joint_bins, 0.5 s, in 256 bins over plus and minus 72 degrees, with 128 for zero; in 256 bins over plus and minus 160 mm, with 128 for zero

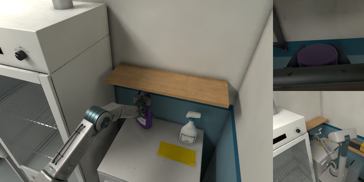R joints 14 60 -3 68 -32 -43 27, 906 -155 1127, 100 10 0, 10 -100 -1, 56. Torso joints 604. Camera -84 -452 1885, 76 28 -59, 34 -94 -1

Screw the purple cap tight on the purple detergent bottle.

128 130 128 123 127 130 130 107 128
